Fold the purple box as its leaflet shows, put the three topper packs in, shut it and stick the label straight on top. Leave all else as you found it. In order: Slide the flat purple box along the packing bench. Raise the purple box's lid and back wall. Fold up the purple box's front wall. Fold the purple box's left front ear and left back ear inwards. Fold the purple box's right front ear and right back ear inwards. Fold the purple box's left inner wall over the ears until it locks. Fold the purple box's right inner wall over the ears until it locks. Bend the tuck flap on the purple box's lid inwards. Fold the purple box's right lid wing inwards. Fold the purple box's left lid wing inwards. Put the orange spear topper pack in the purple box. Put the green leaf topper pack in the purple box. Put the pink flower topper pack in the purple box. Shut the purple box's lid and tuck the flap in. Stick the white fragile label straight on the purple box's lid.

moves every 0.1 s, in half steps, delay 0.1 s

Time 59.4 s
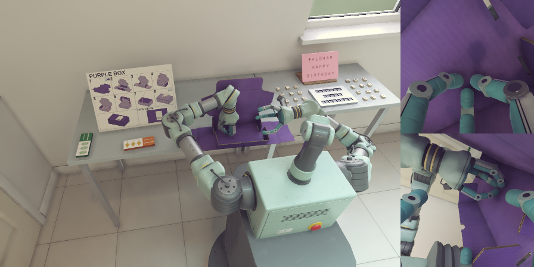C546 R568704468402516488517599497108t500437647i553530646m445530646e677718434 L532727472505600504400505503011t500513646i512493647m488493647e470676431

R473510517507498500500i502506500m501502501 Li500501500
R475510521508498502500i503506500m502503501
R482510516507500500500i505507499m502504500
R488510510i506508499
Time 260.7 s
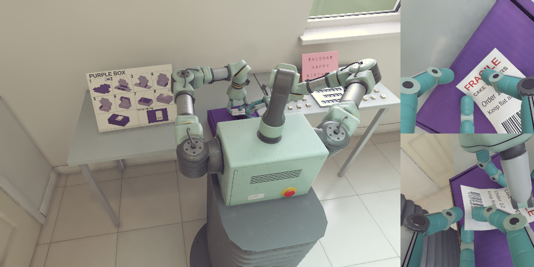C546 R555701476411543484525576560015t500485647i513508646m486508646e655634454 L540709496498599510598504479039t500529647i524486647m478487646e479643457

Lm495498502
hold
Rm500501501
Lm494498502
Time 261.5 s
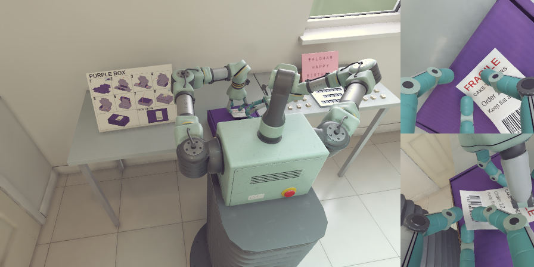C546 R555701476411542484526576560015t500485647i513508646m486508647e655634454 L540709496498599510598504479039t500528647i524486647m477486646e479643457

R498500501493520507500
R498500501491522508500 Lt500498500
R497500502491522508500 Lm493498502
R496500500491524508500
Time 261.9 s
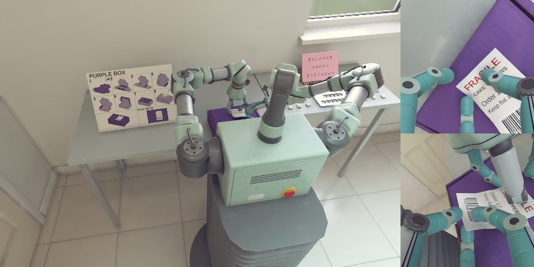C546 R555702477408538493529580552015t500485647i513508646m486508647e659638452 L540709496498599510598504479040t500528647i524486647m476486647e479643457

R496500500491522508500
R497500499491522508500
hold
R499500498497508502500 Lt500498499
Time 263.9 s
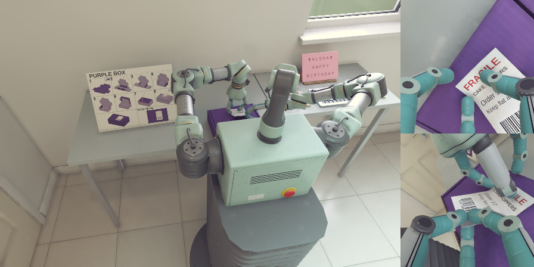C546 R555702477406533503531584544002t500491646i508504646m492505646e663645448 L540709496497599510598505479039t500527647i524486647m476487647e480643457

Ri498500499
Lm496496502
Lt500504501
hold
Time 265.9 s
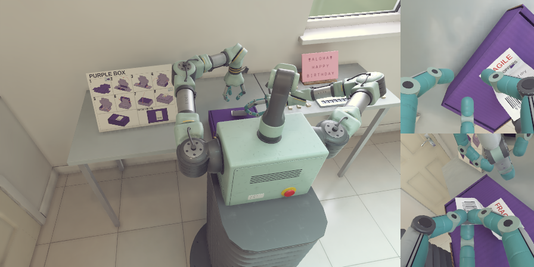C546 R554695482403525502523587544002t500491646i507504645m491505646e662644449 L537694502499600505595502470040t500529647i524486647m476486647e481633456

R494494509479502504500 L505510492
R498512497472504501500 L510524489
R501528487468504499500 L516536485503500501500
R504530483468504499500t500503499i497499499m504498498 L518538484
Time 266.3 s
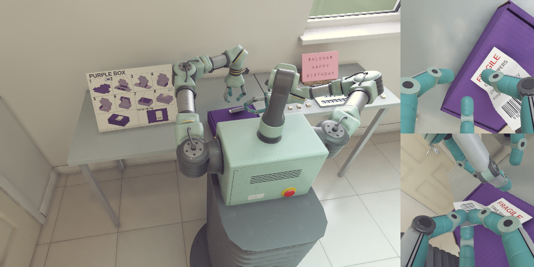C546 R553696483403523500522593531001t500491646i508504645m492504646e661644451 L538698501499600505595503470040t500529647i524486647m476486647e482635456

R504530481470504498500i497499498m505497497 L520538483
R503528479473504496500 L516534485
R501520483t500502499i498499499m504498498 L510524486
L505510492
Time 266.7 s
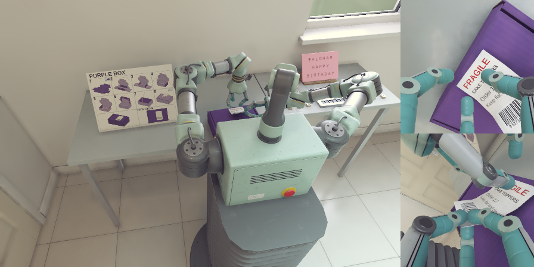C546 R554701480403524498524596515001t500492646i507504645m492504646e660645451 L542704499499600506595503470040t500529647i524486647m476486647e483639457

R498500497497500499500
hold
L498498497
R498498497
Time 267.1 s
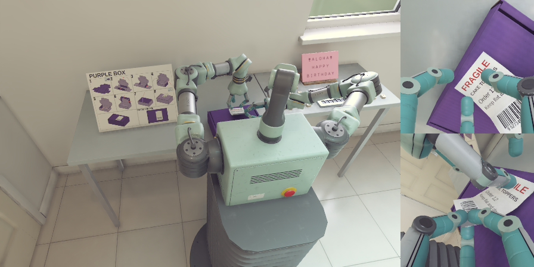C546 R554701480403524498524596514001t500492646i508504645m492505646e660645451 L542704499499600506595503470040t500529647i524486647m476486647e483640457

hold
R500498496502496499500 L498498494
R501496494502494499500 L500498488
R503496493502490499500 L502498484
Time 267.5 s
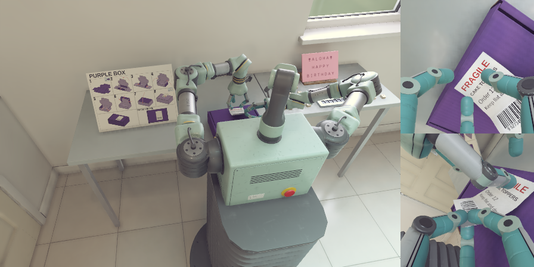C546 R554701480403525496524596515001t500492646i508504645m492505646e660645452 L542705498499600506595503470040t500529647i524486647m476486647e483640457

R503496493500490500500 L502498484502498499500e498510501
R503498493500490500500 Le501510502
R503498493500490500500
Ri497500499 L500496496500500500500
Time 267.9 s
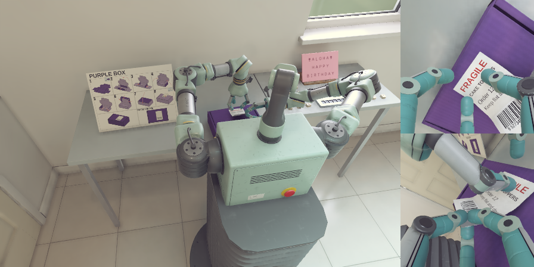C546 R555701479403525491523596516001t500492646i508504645m492505646e658644453 L542705497499600507596503471040t500529647i524486647m476486647e482641457

hold
R500498496
L498498497
hold
hold
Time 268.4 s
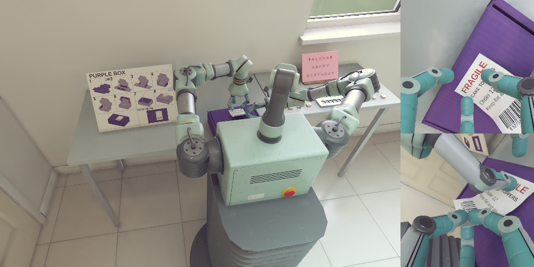C546 R555701478404525489523596517001t500492646i508504646m492505646e658643453 L542705497499600507596503471040t500529647i524486647m476486647e482640457

hold
L499510498
L499522498
L499530498
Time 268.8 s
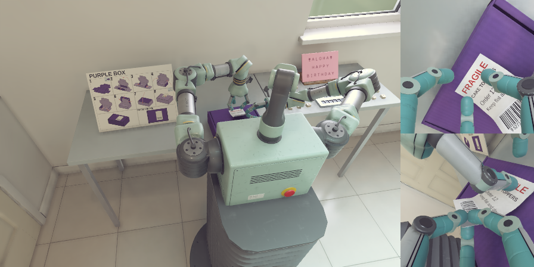C546 R555701478404525489523596517001t500492646i508504646m492505646e658643453 L542706497499600507596503471040t500529647i524486647m476486647e482642457

L499526498
L499516498
hold
hold
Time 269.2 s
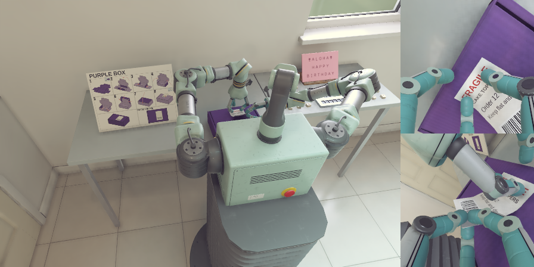C546 R555701478404525489523596517001t500492646i508504646m492505646e658643453 L542709497499600507596503471040t500528646i524486647m476486646e482643457

hold
hold
Rt500501500i498500499m502498499 L498508497
Rt500501500i500499500m501500500 Lm499501501
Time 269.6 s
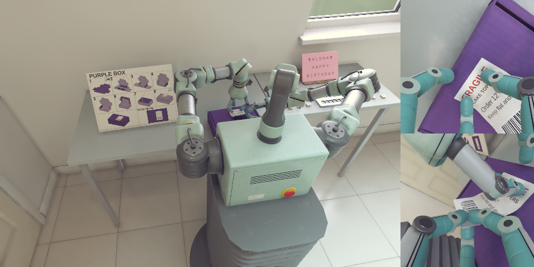C546 R555701478404525489523596517001t500492646i508504646m492505646e658643453 L542709497499600506596503471040t500528646i524486647m476485646e482643457

Rt500498500i501501500m499501500
Rt500497500i503502500m497502500
Rt500495500i504503500m496502500 Lt500500501
Rt500494500i505503500m495503500 Lm499502501
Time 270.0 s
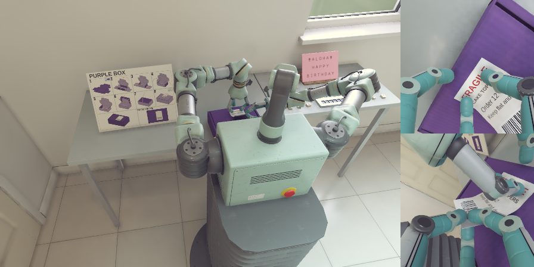C546 R555701478404525489523596517008t500488646i510506646m489507646e658643453 L542709497499600506596503471040t500528647i524486647m476485646e482643457

Rt500495500i504502501m495503500
Rm495502500
Ri502501501m496501500
hold
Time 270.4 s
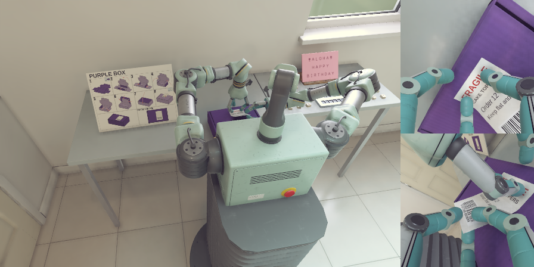C546 R555701478404525489523596517017t500484646i514508646m485510646e658643453 L542709497499600506596503471040t500528647i524486647m476485646e482643457

Rt500499500m498499500
hold
Rm499498500
Lm498503501
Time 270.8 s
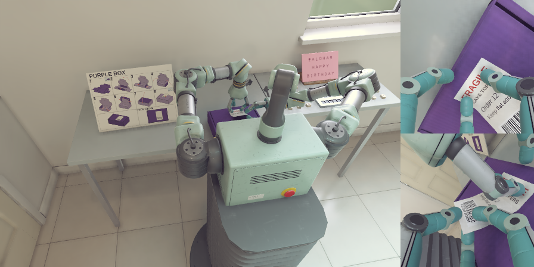C546 R555701478404525489523596517018t500484646i514508647m484510647e658643453 L542709497499600506596503471040t500528647i524486647m476485646e482643457

Rm500498500
Rm502499500
hold
R504496500
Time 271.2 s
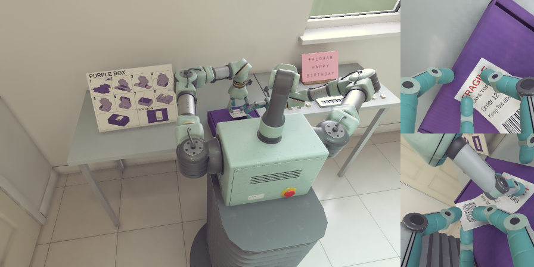C546 R555701478404525489523596517017t500484646i514508647m485508647e658643453 L542709497499600507596503471040t500528647i524486647m476486647e482643457

R513494501
R523492502 Lt500500499
R530490502
R540486496
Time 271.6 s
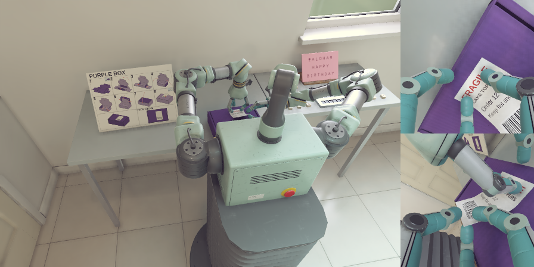C546 R558700479404525489523596517017t500484646i514508647m485508647e660642452 L542709497499600506596503471040t500528646i524486647m476486646e482643457

R550480485
R556476466
R557472444 Lm497502501
R557472430 Lt500500501
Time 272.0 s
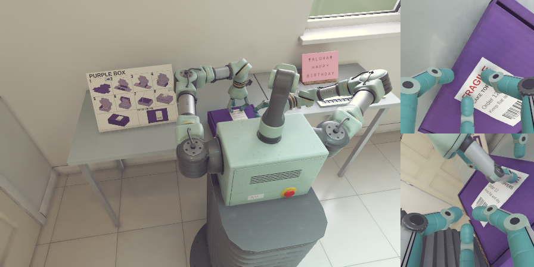C546 R567697474404525490523596517017t500484646i514508647m485508647e667639444 L542709497498600506596503471039t500528646i524486647m476486646e483643457

R555470424e562494419
R544476436e553502427
R526484459 Lm497502502
hold
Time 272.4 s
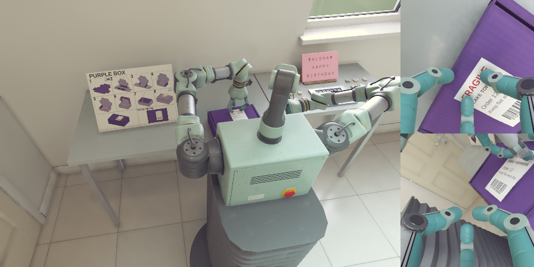C546 R576693463404525490523596517017t500483646i514508647m485508647e676639431 L542709497499600507596503471039t500527646i524486647m476486646e482643457

Lt500502501
hold
Lm497500501
L498498494m497499501
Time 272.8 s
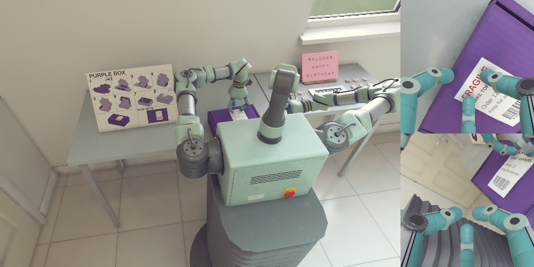C546 R576693463404525489523596517017t500483646i514508647m485508647e676639431 L542709497499600506596503471039t500527647i524486647m476488647e482643457

L501480487m497498501
L505472468500500500500t500502500
L514472441497500499500t500501500m499498501
L519484416494500499500t500500499m502499500
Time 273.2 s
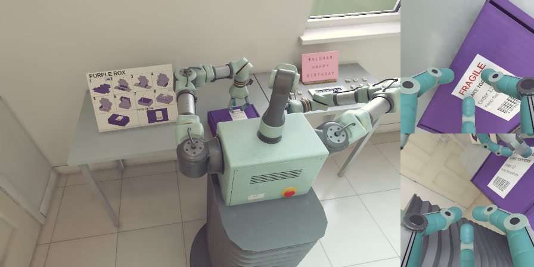C546 R576693464404525489523596516017t500483646i514508647m485508647e677639431 L543706493499600506596503471042t500529647i524486647m473487648e481641457

L522494402492500498500t500499500m502499499
L518506414m502500499e493516500
L513518439e498526501
L505528468497500499500
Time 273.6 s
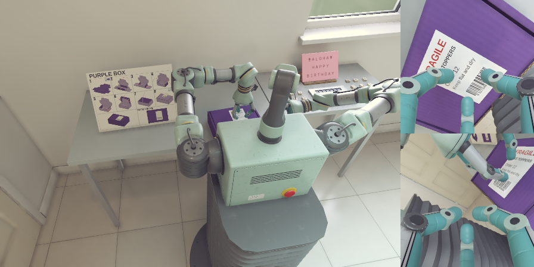C546 R576693463404525489523596517017t500483646i514508647m485508647e677639431 L547706478499600503596501471040t500528647i524486647m475486647e480642457

L501530487
L498524494
hold
hold
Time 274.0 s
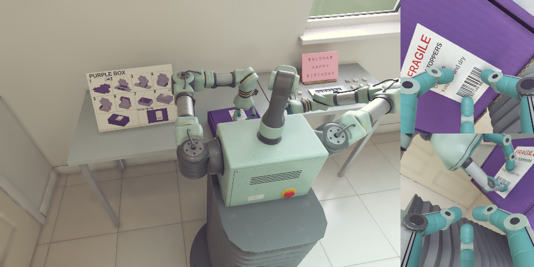C546 R576693463404525489523596517017t500483646i514508647m485508647e677639431 L547710477500600502596501471040t500528647i525486646m476486646e480645457

Li500500501
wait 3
Lt500501500i499500501
hold
hold
R513486520504504502500t500491500i508505500m492505500 L495468496t500510500i508495501m492495501
R524474541508510505500t500483500i515509500m485509500 L490428495t500521499i517490500m483490500
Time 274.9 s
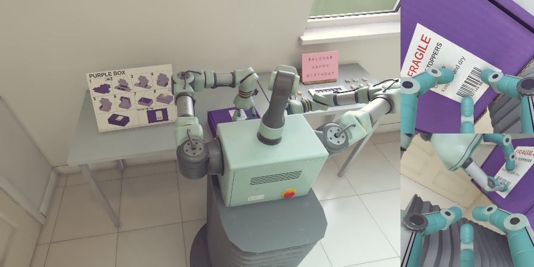C546 R576693464404524490522596517019t500482646i515509647m485508647e677640431 L547709477499600502596501471042t500530647i525486647m475486647e480645457

R536464560510514505500t500476500i522513500m479513500e515510479 L472394487502498499500t500521500i521488500m481489500
R536462560512516507500t500476500i522513500m478513500 L451388477505498497500t500512500i513493500m488493500
R537464562512516507500 L425404465508496495500t500503500i505497499
R536464560513516506500 L406422458509494496500e397462466
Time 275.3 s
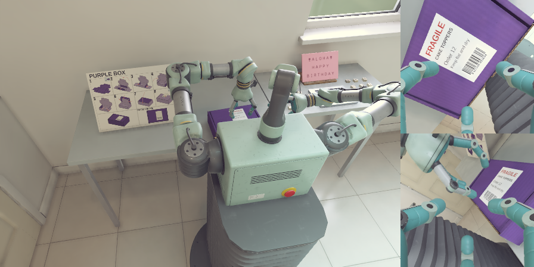C546 R583687475402521499520596521073t500455646i538522647m462522647e679641427 L541692474501600505596501472082t500549647i543476647m458476647e472633454

R536464563513516506500 L393442453511494495500i499500500
R534464559512516507500 L388454449512494497500m501500499
R524474541508512505500 L385466448513494494500
R513484520 L384474446513494494500
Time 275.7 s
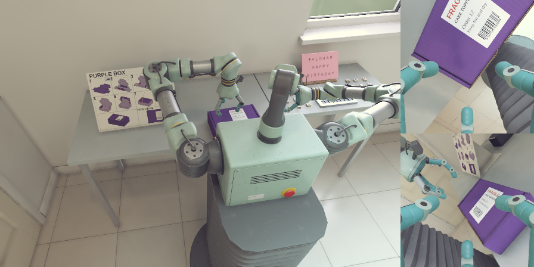C546 R588682485402517509519595526079t500452646i541524646m458524646e680641425 L523684467503599512597500475080t500548646i542476647m459476646e452629446

L383482445513494494500
R499496498 L387488447513494494500
L420492461
L458496479504496500500
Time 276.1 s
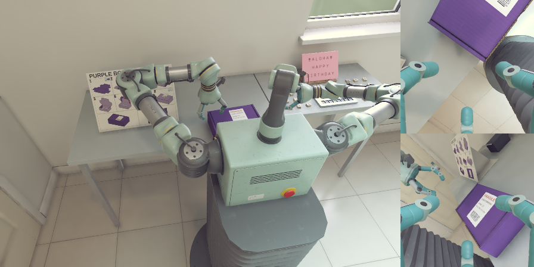C546 R589681486402517510519595526080t500452646i541524646m458524646e680641425 L504681459507598520598498478080t500548646i542476647m459476646e432630432

hold
hold
hold
hold
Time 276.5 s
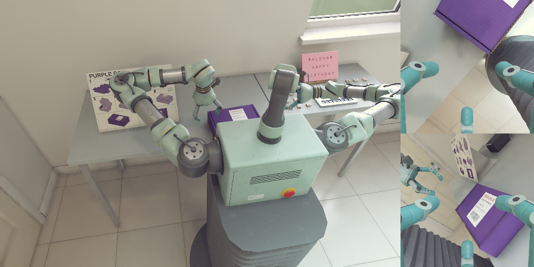C546 R589682486402517510519595526080t500452646i541524646m458524646e680641425 L503681458506598520598498479080t500548646i542476647m459476646e431629432

hold
R497496495 L495498496
hold
hold
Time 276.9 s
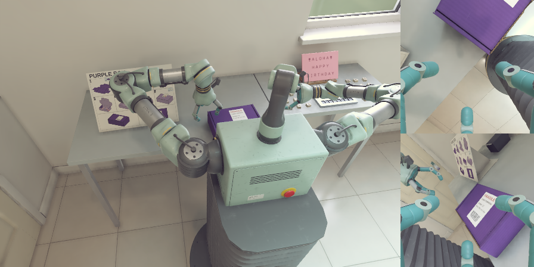C546 R589681486402517510519595526080t500452646i541524646m458524646e680641425 L503681458506598520598498479080t500548646i542476647m459476646e431629431

R498496497
hold
R498496497 L498498497
hold
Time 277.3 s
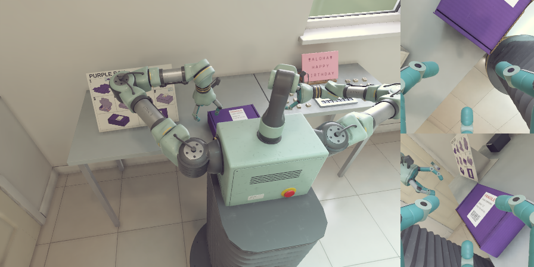C546 R589681486402517510519595526080t500452646i541524646m458524646e680641425 L503681458506598520598498479080t500548646i542476647m459476646e431629431

hold
hold
hold
hold
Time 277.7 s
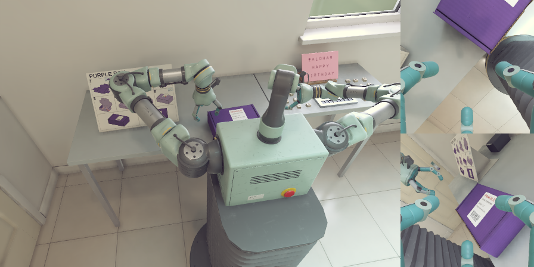C546 R589681486402517510519595526080t500452646i541524646m458524646e680641425 L503681458506598520598498479080t500548646i542476647m459476646e431629431

done
